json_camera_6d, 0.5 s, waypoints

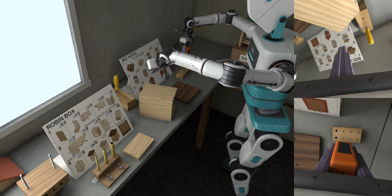R 283 -300 1737, 1 80 60, 61 -48 63, 42. L 28 -149 1299, -26 17 95, -93 24 -29, 0. Base. Camera 985, -1 -79 -61
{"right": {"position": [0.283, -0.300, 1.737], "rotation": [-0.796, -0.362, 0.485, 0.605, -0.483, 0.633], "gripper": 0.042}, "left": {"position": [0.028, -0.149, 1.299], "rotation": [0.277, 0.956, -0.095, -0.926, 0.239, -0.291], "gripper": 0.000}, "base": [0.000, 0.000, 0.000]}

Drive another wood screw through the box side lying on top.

{"right": {"position": [0.284, -0.301, 1.737], "rotation": [-0.795, -0.360, 0.488, 0.606, -0.485, 0.630], "gripper": 0.032}, "left": {"position": [0.028, -0.149, 1.300], "rotation": [0.277, 0.956, -0.095, -0.926, 0.240, -0.291], "gripper": 0.000}, "base": [0.000, 0.000, 0.000]}
